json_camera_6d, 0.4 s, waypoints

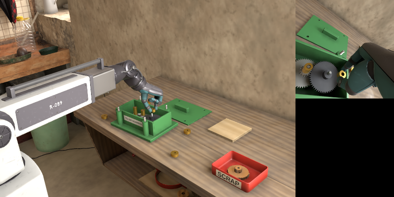R 23 41 1406, 8 90 42, 89 -25 38, 0, tips 14 34 122, 16 60 122, 7 33 70, -8 29 64, -17 31 56. Base. Camera 743, -7 -90 -42
{"arm": {"position": [0.023, 0.041, 1.406], "rotation": [-0.447, -0.346, 0.825, 0.891, -0.253, 0.376], "gripper": 0.000, "thumb": [0.014, 0.034, 0.122], "index": [0.016, 0.060, 0.122], "middle": [0.007, 0.033, 0.070], "ring": [-0.008, 0.029, 0.064], "little": [-0.017, 0.031, 0.056]}, "base": [0.000, 0.000, 0.000]}

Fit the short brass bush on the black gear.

{"arm": {"position": [0.014, 0.032, 1.423], "rotation": [-0.448, -0.351, 0.822, 0.891, -0.253, 0.377], "gripper": 0.000, "thumb": [0.017, 0.048, 0.117], "index": [0.018, 0.046, 0.118], "middle": [0.007, 0.033, 0.070], "ring": [-0.008, 0.029, 0.063], "little": [-0.016, 0.031, 0.057]}, "base": [0.000, 0.000, 0.000]}
